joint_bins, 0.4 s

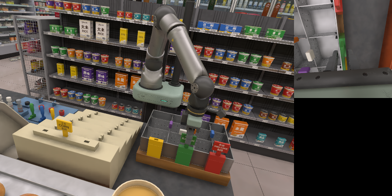R joints -12 41 24 91 -20 52 133, 541 272 117, 0 0 -100, 100 1 0, 24. Torso joints 569. Base. Camera 1139 206 548, -88 -18 -43, -25 96 11

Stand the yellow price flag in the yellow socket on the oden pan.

128 127 128 127 129 130 128 74 128 128 128 128
